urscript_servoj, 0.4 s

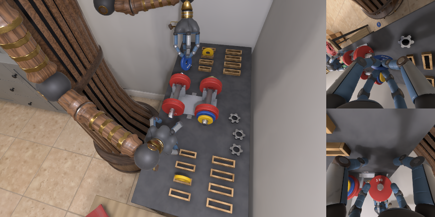R joints 0 -8 20 90 42 -97 -155, 438 -208 852, 1 67 -74, -71 53 47, 102, tips 0 -61 179, 61 0 179, 0 61 179, -61 0 179. L joints -15 -15 29 111 41 -97 -78, 444 218 942, 10 -54 -83, -30 78 -54, 14, tips 0 18 177, 15 3 176, -2 -16 176, -16 -2 176. Torso joints 629. Base. Camera 583 -547 1621, -21 50 -84, 96 26 -9
servoj([0.0074, -0.1402, 0.3431, 1.5718, 0.7360, -1.6951, -2.7130]) # right
rq_move(121) # right
set_thumb([0.000, -0.061, 0.179]) # right
set_index([0.061, 0.000, 0.179]) # right
set_middle([0.000, 0.061, 0.179]) # right
set_ring([-0.061, 0.000, 0.179]) # right
servoj([-0.2671, -0.2551, 0.5043, 1.9305, 0.7139, -1.6997, -1.3609]) # left
rq_move(237) # left
set_thumb([0.000, 0.018, 0.177]) # left
set_index([0.015, 0.003, 0.176]) # left
set_middle([-0.002, -0.016, 0.176]) # left
set_ring([-0.016, -0.002, 0.176]) # left
set_torso([0.629])
set_base([0.000, 0.000, 0.0000])

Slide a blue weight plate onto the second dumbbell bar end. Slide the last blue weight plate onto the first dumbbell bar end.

set_thumb([0.000, -0.061, 0.178]) # right
set_index([0.062, 0.000, 0.179]) # right
set_ring([-0.061, 0.001, 0.179]) # right
servoj([-0.4478, -0.2428, 0.4481, 2.0178, 0.4215, -1.7575, -1.6493]) # left
rq_move(255) # left
set_thumb([-0.001, 0.000, 0.166]) # left
set_index([-0.006, -0.011, 0.162]) # left
set_middle([0.010, 0.005, 0.162]) # left
set_ring([0.005, 0.015, 0.162]) # left
